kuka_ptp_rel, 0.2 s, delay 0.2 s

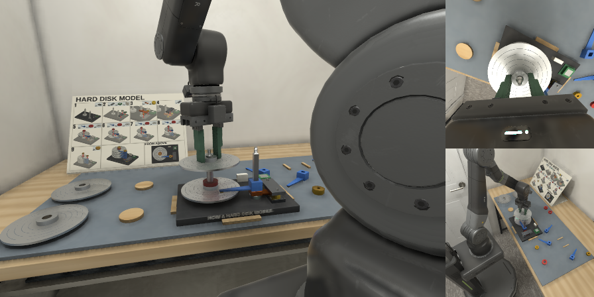R joints -16 29 105 0 45 -5, 453 42 124, 0 0 -100, 34 -94 0, 36. Torso joints 476. Base. Camera -23 175 261, 92 -32 -24, -34 -94 -3

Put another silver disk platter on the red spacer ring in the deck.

PTP_REL {A1 0.01, A2 1.94, A3 0.52, A4 0.01, A5 -2.46, A6 -0.02}
GRIP(23.6)
